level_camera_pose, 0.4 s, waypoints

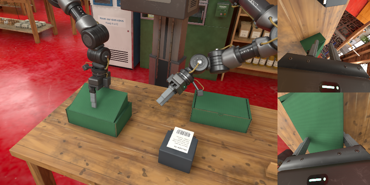R -167 561 775, -4 99 -11, 37 12 92, 99. L 94 506 686, -70 63 -35, -30 -69 -66, 35. Base. Camera 665, 0 56 83, 100 -1 0
R458640444496599489537512592099 L523626421430563465470431434035 B500500500

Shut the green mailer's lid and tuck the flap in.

R458642445498600494537506593099 L546637409468576444469435431035
